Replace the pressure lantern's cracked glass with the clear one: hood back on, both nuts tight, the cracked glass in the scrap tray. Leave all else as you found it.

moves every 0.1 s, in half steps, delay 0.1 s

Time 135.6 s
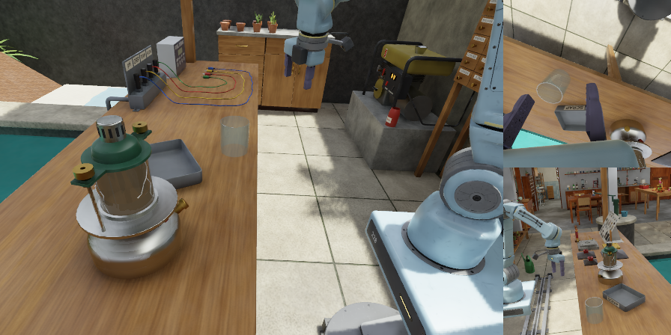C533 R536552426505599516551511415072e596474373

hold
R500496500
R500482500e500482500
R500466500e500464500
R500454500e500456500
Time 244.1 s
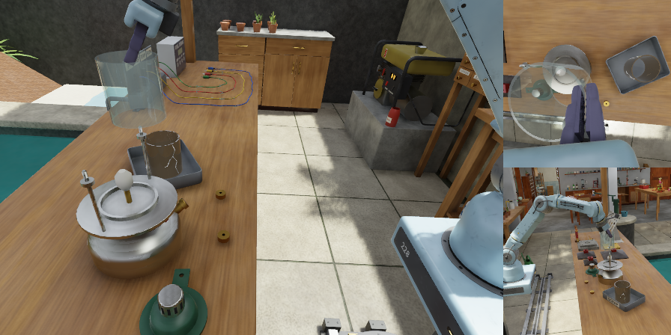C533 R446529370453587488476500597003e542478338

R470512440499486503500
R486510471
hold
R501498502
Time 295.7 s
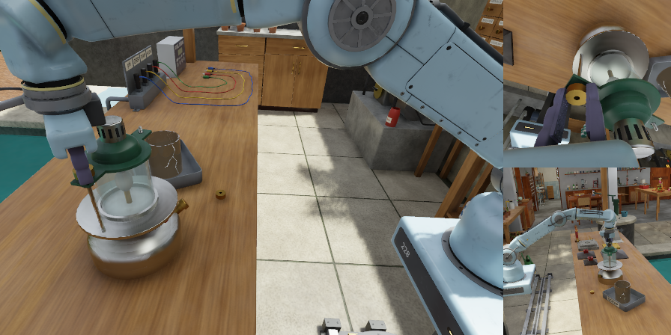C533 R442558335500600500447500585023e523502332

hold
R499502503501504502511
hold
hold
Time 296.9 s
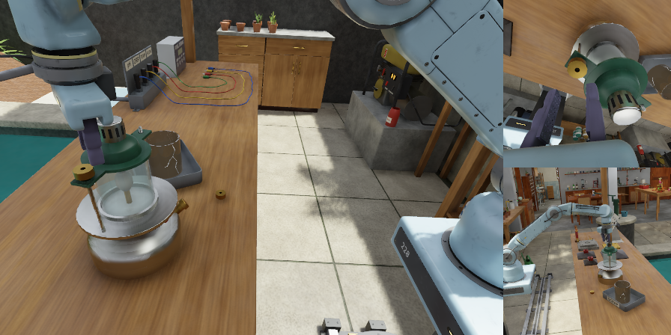C533 R448548337492600500434494575035e533488333

R544496511505470523500
R548500512506472525500e576428520
R552504513509470527500
R557512522514464529500
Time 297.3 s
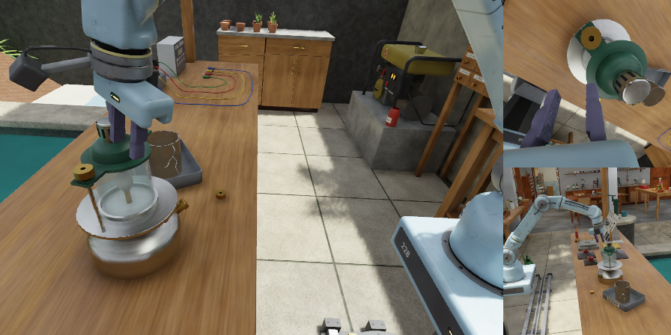C533 R458548339473596501421477557034e549472337

R563518526519460532500
R567532537522454524500
R566554550527450504500
R559574559530444488500
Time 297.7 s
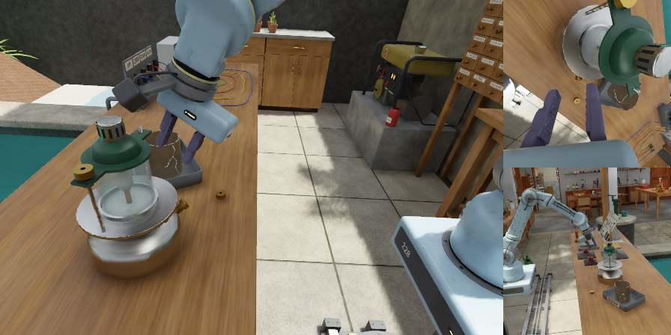C533 R471553346457590504414458528035e561465340

R547584563529442478500
R538592568527442472500
R528592569521442468500
R521594573514438464500
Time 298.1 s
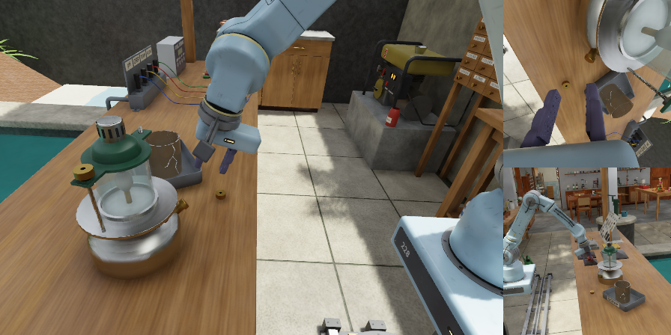C533 R481574361473596506407475475035e555470353

R515592579507436462500e448572594
R509584579502438466500e455578594
R504580578500438473500e461580588
R499570568498446482500
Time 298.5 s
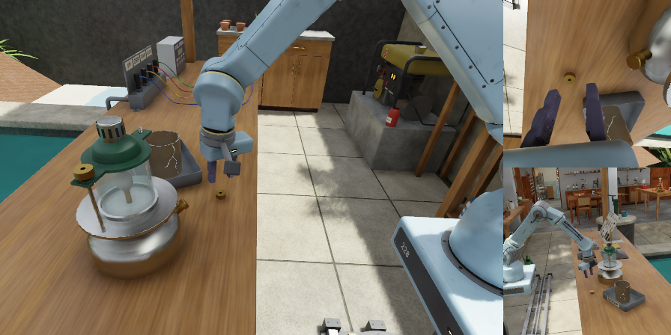C533 R483592378495600501425497433034e545486373

R499556549499458490500
R497532524501474496500
R499512509
hold
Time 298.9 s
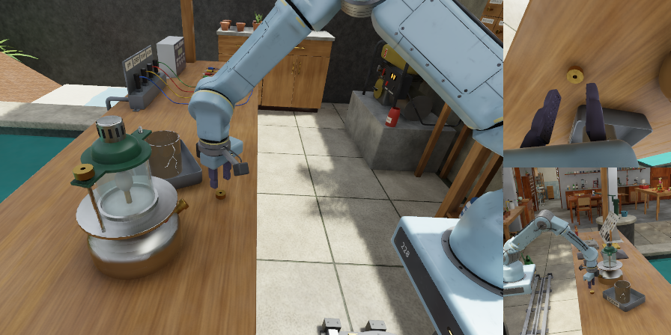C533 R483600386500600500441500419035e542494379

R502500499
hold
R500514500
R499536503
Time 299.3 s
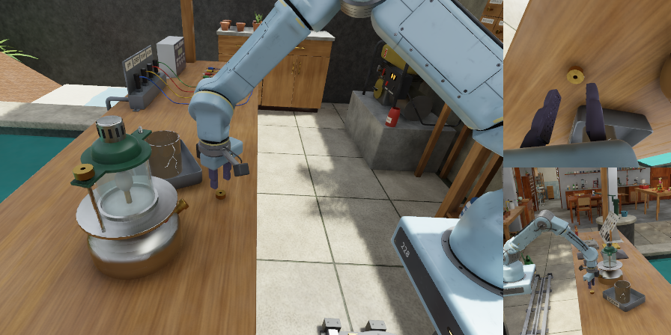C533 R483602385500600500441500419035e541495380

R499550503498498501500
R501548502
R503532501
R503514503
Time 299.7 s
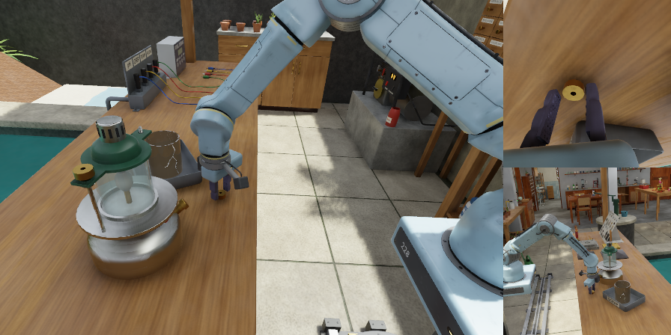C533 R483611386500600499442500419035e538501381

R504502505
hold
hold
R500500500500500500482
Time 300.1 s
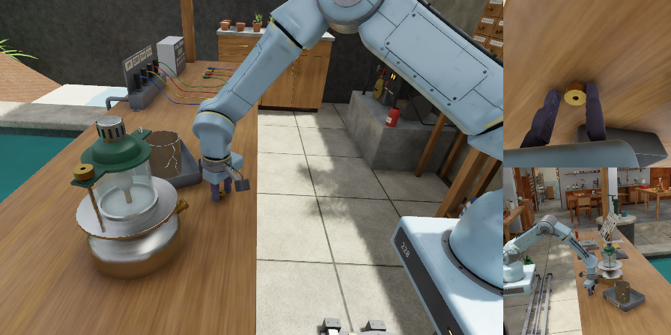C533 R483611387500600499442500419035e538501382

hold
hold
hold
hold
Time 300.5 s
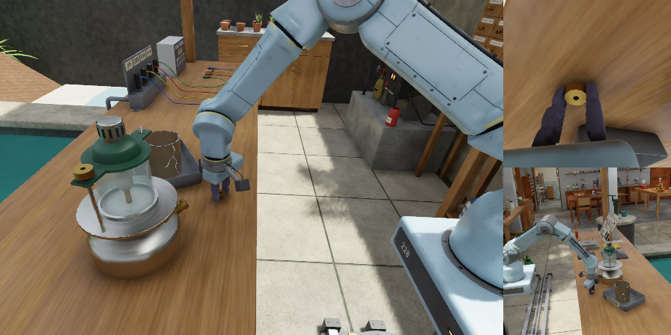C533 R483611387500600499442500419025e538501382

hold
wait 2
R500476500501488502500
R499450498503472503500
R495426491507444508500
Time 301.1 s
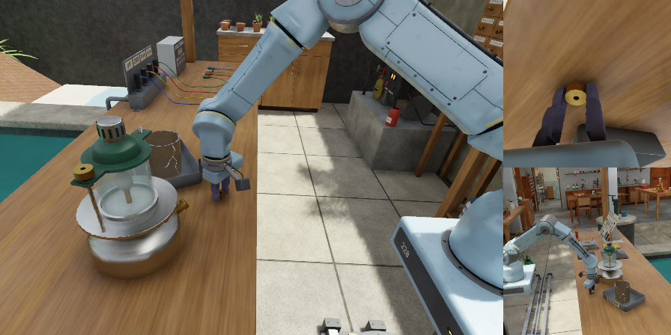C533 R483608387499600500447499415025e541497381

R487416485511418515500
R479412486522408524500e550440492
R474414483529406531500
R471418482532406528500
